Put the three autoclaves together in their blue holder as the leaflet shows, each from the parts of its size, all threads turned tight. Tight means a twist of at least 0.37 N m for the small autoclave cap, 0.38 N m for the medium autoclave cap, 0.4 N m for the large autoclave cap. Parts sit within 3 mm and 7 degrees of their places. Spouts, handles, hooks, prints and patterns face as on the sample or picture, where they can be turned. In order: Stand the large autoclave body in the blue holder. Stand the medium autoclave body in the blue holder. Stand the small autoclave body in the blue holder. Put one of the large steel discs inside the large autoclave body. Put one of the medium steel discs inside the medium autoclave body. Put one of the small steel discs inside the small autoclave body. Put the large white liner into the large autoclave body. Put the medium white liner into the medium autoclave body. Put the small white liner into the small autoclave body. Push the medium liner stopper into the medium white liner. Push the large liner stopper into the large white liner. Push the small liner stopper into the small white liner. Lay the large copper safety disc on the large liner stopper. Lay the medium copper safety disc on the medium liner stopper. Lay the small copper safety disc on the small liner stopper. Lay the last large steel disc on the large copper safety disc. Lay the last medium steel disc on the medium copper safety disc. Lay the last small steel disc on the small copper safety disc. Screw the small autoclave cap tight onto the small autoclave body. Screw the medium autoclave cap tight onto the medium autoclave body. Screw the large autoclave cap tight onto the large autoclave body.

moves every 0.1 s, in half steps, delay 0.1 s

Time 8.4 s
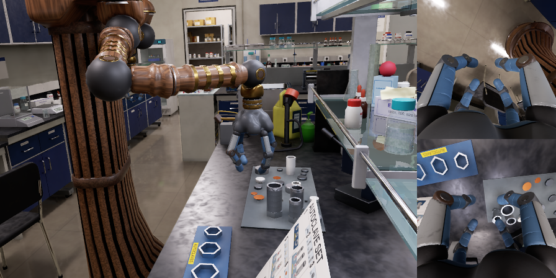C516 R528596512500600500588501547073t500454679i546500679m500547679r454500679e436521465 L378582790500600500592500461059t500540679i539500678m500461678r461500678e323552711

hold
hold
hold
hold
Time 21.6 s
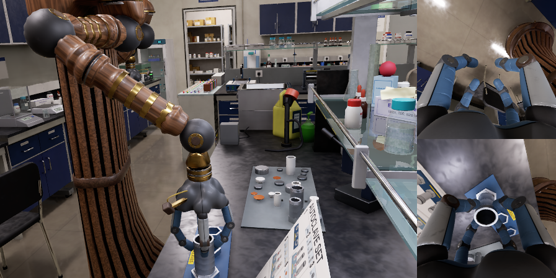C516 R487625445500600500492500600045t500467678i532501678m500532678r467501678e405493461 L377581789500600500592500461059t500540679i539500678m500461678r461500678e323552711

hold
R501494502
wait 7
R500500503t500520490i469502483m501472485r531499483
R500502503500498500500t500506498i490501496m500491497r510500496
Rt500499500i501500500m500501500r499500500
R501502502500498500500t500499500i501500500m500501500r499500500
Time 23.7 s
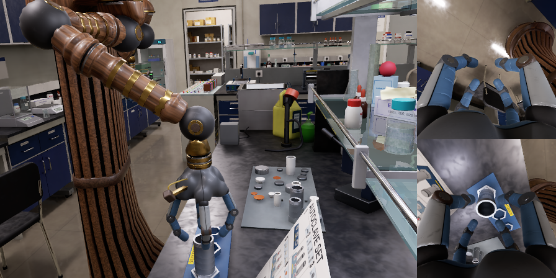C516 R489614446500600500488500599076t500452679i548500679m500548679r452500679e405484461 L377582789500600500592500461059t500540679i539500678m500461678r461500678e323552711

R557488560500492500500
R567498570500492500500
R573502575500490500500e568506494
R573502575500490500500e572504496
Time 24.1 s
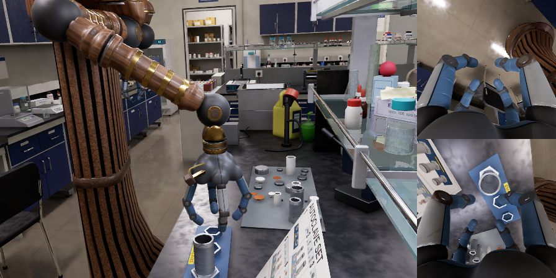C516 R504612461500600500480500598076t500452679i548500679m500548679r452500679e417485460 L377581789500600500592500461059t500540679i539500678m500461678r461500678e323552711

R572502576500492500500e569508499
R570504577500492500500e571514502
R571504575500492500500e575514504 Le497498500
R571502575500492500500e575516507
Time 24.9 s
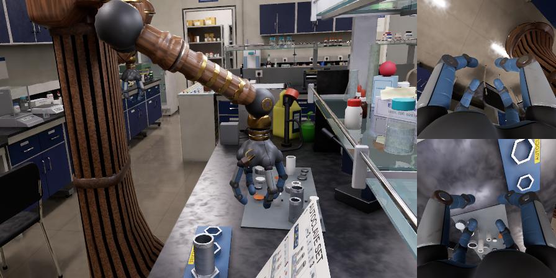C516 R536614494500600500467500595076t500452679i548500679m500548679r452500679e452491464 L378581789500600500592500461059t500540679i539500678m500461678r461500678e323551711

R569506576500492500500e579522526
R571502575499492498500e580520530
R571504575499492498500e577516533
R568504574500492500500e577514537
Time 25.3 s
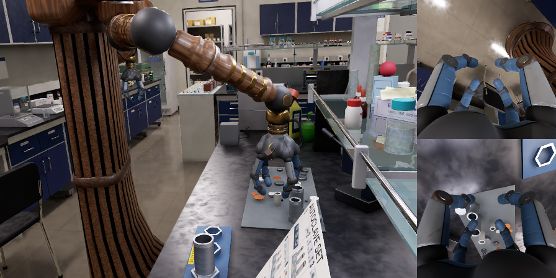C516 R550616509499600500462500593076t500452679i548500679m500548679r452500679e470496471 L378581789500600500592500461059t500540679i539500678m500461678r461500678e323551711

R564502572500492500500e570514537
R561502565500492497500e567516540
R548504554500494497500
R537506543499494498500
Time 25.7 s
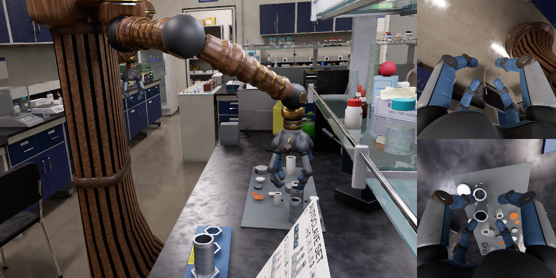C516 R564617524499600500457500590076t500452679i548500679m500548679r452500679e485499479 L378581789500600500592500461059t500540679i539500678m500461678r461500678e323551711

R522508526
R510508513
R501506504502500499500
hold
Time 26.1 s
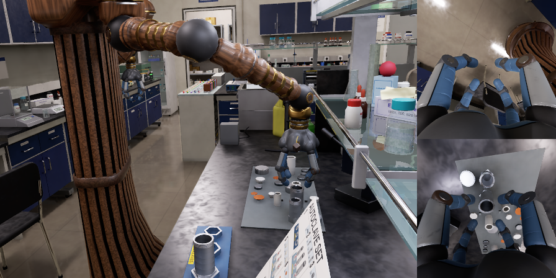C516 R569619529499600500455500589076t500452679i548500679m500548679r452500679e489501482 L378582789500600500592500461059t500540679i539500678m500461678r461500678e323551711

hold
hold
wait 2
R497498500
R494498499
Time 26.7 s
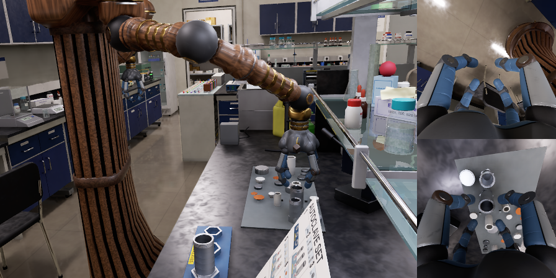C516 R569619529500600500455500589076t500452679i548500679m500548679r452500679e489501482 L378582789500600500592500461059t500540679i539500678m500461678r461500678e323551711

hold
hold
hold
hold
hold
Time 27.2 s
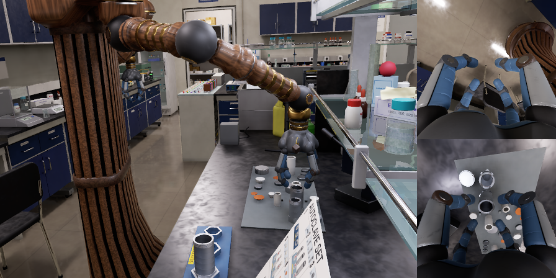C516 R568619528500600500455500589076t500452679i548500679m500548679r452500679e488501482 L378582789500600500592500461059t500540679i539500678m500461678r461500678e323551711

hold
R497512500t500505500i495500500m500495500r505500500
R497526500t500509500
R498538501t500504500i495500500m500495500r505500500
R498542501t500504500i495500500m500495500r505500500e506522508
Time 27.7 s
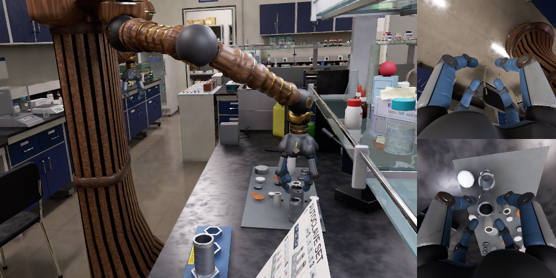C516 R568625528500600500455500589065t500459679i543500679m500543679r457500679e489505483 L378582789500600500592500461059t500540679i539500678m500461678r461500678e323551711

R497534500t500503500i495500500m500495500r505500500
R499518498t500507498i490500497m500490497r510500497
Rt500501500i498500500m500498500r502500500
R497500502t500505498i492500497m500492497r508500497
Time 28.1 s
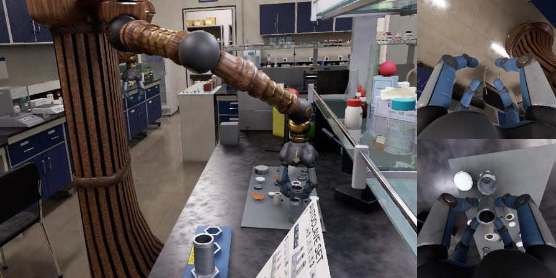C516 R568630528500600500455500589053t500463678i536500678m500536678r464500678e490508484 L378582789500600500592500461059t500540679i539500678m500461678r461500678e323551711

Rt500498501i503500501m500503501r497500501
hold
Rr495500502
Ri502500501m500502501
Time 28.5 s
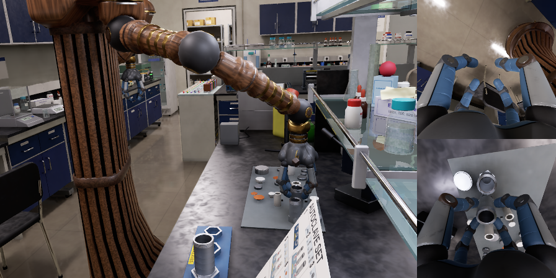C516 R568630528500600500455500589056t500462678i538500678m500538678r462500678e490508484 L378582789500600500592500461059t500540679i539500678m500461678r461500678e323551711

R497498500
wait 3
Rt500504500i495500500m500495500r505500500
hold
R498498501500498500500t500504500i495500500m500495500r505500500
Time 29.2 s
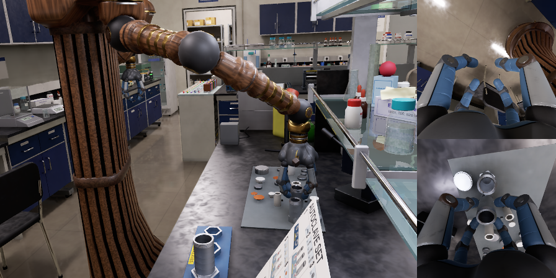C516 R568630528500600500455500589051t500465678i535500679m500535679r465500679e490508484 L378582789500600500592500461059t500540679i539500678m500461678r461500678e323551711

Rt500504500i495500500m500495500r505500500
R498498501500498500500t500504500i495500500m500495500r505500500
Rt500504500i495500500m500495500r505500500
R497498500500498500500t500499500i499500499m500499499r501500499
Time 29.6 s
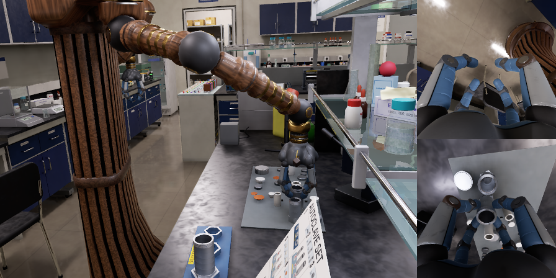C516 R568630528500600500453500588042t500469679i531500680m500531679r469500680e490508484 L378582789500600500592500461059t500540679i539500678m500461678r461500678e323551711

R497498500500496500500t500510495i484500492m500484492r516500492
Rt500521489i469500482m500469482r531500482
Rt500528484i460500474m500460474r541500473
R498494501
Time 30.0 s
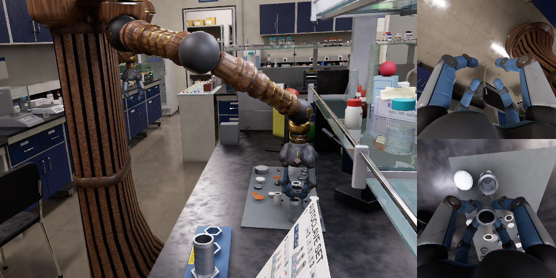C516 R568630528499600500452499588038t500471678i529500678m499529678r471500678e490508484 L378582789500600500592500461059t500540679i539500678m500461678r461500678e323551711

R498488501m501461475
R498476501
R497460500499498498500
R494438499e490456487
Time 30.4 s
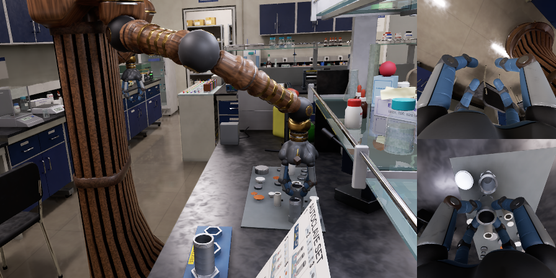C516 R568625528500600500451500587038t500471678i528501678m499529678r471500678e489506483 L378581789500600500592500461059t500540679i539500678m500461678r461500678e323551711

R493416498500496500500e489444486
R488414494500494500500e482448483
R479428488500492500500e476456481
R464446475501492502500e464464475
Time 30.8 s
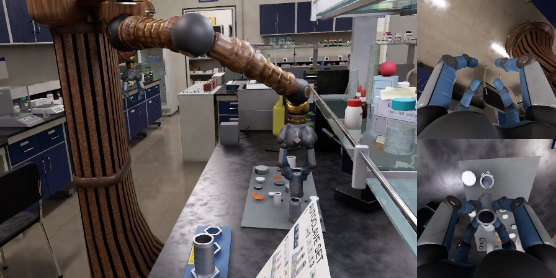C516 R566610526501600499448501585038t500471678i528501678m499529678r471500678e485495479 L378581789500600500592500461059t500540679i539500678m500461678r461500678e323551711

R447464462501492502500e449472468
R430480450500492500500e435476463
R417494442500492500500e424478462
R412502439501492502500e417484462 Le500502503
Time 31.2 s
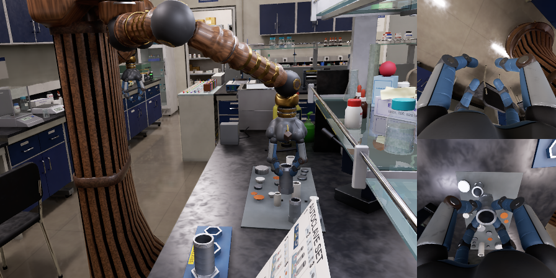C516 R551607515500600500442501582038t500471678i528501678m499529678r471500678e470489471 L378582789500600500592500461059t500540679i539500678m500461678r461500678e323552711

R413504440501492502500i462498475m502462475r540502474e418486467
R416504441500492500500e416488471
R416510441500492500500e416490475
R416508441500492500500e414488479
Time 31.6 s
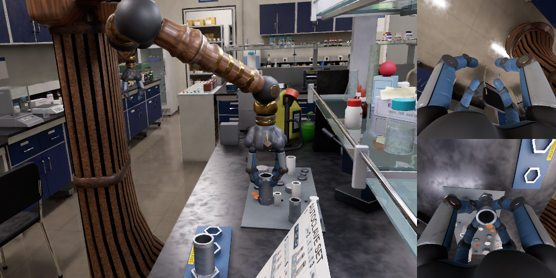C516 R533609502500600500437500578038t500471678i529500678m500529678r471500678e451487464 L378581789500600500592500461059t500540679i539500678m500461678r461500678e323551711

R415508439498492501500e418488484
R414510442500492503500e415490486
R415508439501492502500e416486491
R416508441500492500500e419488495
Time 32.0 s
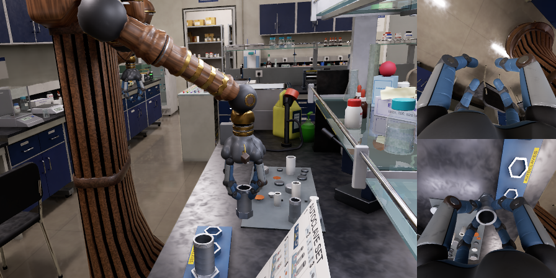C516 R514612488500600501432499574038t500471678i529500678m500529678r471500678e432485461 L378581789500600500592500461059t500540679i539500678m500461678r461500678e323551711

R416508441498492501500e422488499
R421508444498492501500e426490501
R426510448500492500500e432488503
R443516460500492500500e452494503
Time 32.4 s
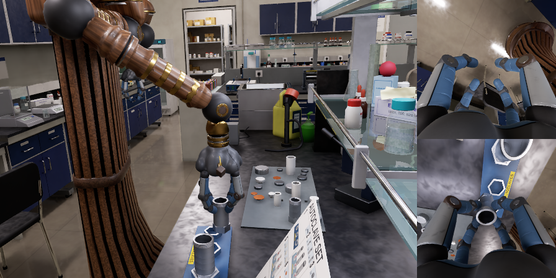C516 R494616473500600500427500569038t500471678i529500678m500529678r471500678e415482461 L377581789500600500592500461059t500540679i539500678m500461678r461500678e323551711

R460522473
R480520487
R493516498
R502506503
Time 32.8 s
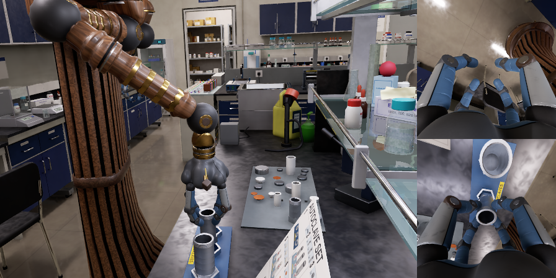C516 R490621471500600500426499568038t500471678i529500678m500529678r471500678e410485461 L377581789500600500592500461059t500540679i539500678m500461678r461500678e323551711

hold
hold
R500494503
hold
hold
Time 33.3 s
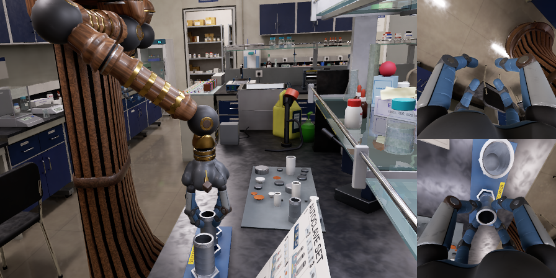C516 R490621471500600500426500568038t500471678i529500678m500529678r471500678e411485461 L378581789500600500592500461059t500540679i539500678m500461678r461500678e323551711

Ri461500475m500462475r539500474
hold
R502494503
hold
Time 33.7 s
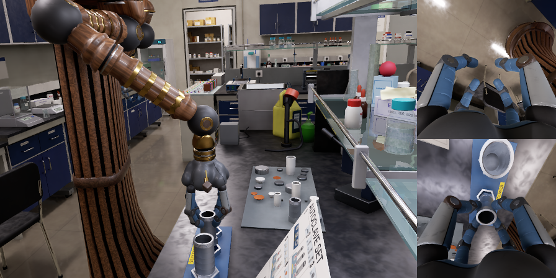C516 R491621471500600500426500568038t500471678i529500678m499529678r471500678e411485461 L378581789500600500592500461059t500540679i539500678m500461678r461500678e323551711

hold
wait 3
R501494502500498500500
hold
hold
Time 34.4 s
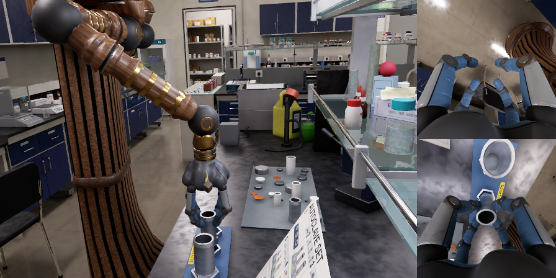C516 R491621471500600500426499567038t500471678i529500678m499529678r471500678e411485461 L378581789500600500592500461059t500540679i539500678m500461678r461500678e323551711

hold
R501500502499494498500
R501506502499488498500
R500508503500490500500
R500506503
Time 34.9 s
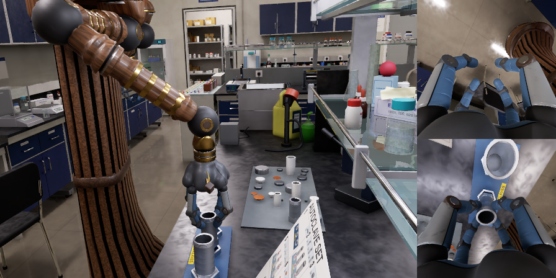C516 R491623471500600500422500563038t500471678i529500678m499529678r471500678e412487461 L378581789500600500592500461059t500540679i539500678m500461678r461500678e323551711

R501506502
R501508502
R500512503t500527484i462498475r539502474
R500514503
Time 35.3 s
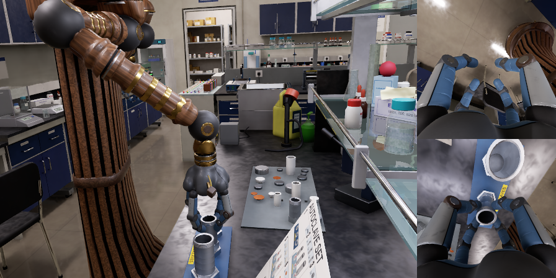C516 R491626470500600500422500562038t500471678i528500678m499529678r471500678e412489460 L378581789500600500592500461059t500540679i539500678m500461678r461500678e323551711

R500512503
R501508502
hold
hold
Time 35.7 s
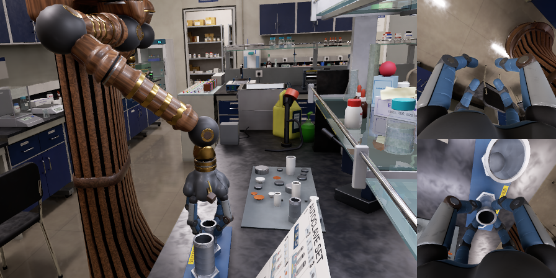C516 R491629471500600500422500562038t500471677i529500678m500529678r471500678e413491460 L377581789500600500592500461059t500540679i539500678m500461678r461500678e323551711

hold
hold
R501496502
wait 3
R501500502t500517491i475499487m500475487r525501486
R500502503500502500500t500503498i495500498m500495498r505500498
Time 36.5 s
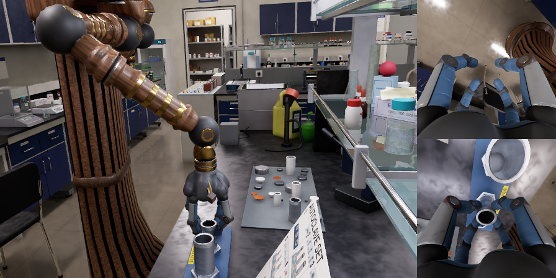C516 R491629471500600500422500562038t500471677i529500678m500529678r471500678e413491460 L377581789500600500592500461059t500540679i539500678m500461678r461500678e323551711

Rt500499500i501500500m500501500r499500500
R500502503500502500500t500499500i501500500m500501500r499500500
R501502502500502500500t500499500i501500500m500501500r499500500
R500500503500502500500t500498500i502500500m500502500r498500500
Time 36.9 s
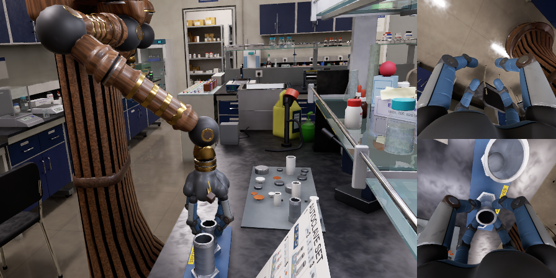C516 R491629471500600500423500564043t500469678i531500678m500531678r468500679e413491460 L377582789500600500592500461059t500540679i539500678m500461678r461500678e323551711

R500488503t500492500i509500500m500508500r492500500
R500470503t500488501i514500500m500513500r487500500
R504450505i511500500m500510500r490500500
R509440508i505500500
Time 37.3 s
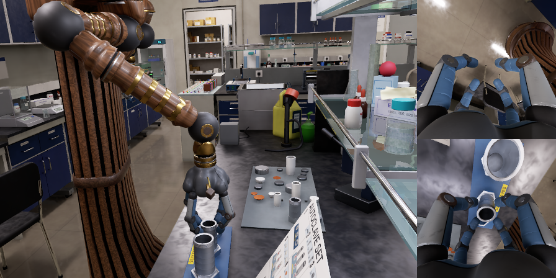C516 R491623471500600500423500564065t500457679i543500678m500542678r458500679e411487461 L378581789500600500592500461059t500540679i539500678m500461678r461500678e323551711

R526450518500502500500
R546470528500506500500
R569490539501510502500e566504495
R583502548501512502500
